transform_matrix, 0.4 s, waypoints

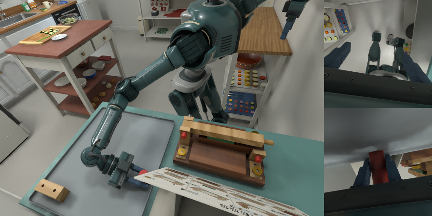R 134 -648 27, 81 35 -47, -41 91 -1, 30. L 313 163 286, 0 0 -100, 0 -100 0, 110. Base. Camera 366 -759 613, -49 51 -70, 78 62 -10
right matrix: -0.423 -0.407 0.810 0.134 -0.202 0.913 0.353 -0.648 -0.883 -0.014 -0.468 0.027; gripper: 0.030
left matrix: 1.000 0.001 0.000 0.313 0.001 -1.000 -0.001 0.163 0.000 0.001 -1.000 0.286; gripper: 0.110
base: 0.000 0.000 0.000

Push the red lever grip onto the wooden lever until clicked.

right matrix: -0.422 -0.407 0.810 0.134 -0.203 0.913 0.354 -0.648 -0.883 -0.015 -0.468 0.039; gripper: 0.000
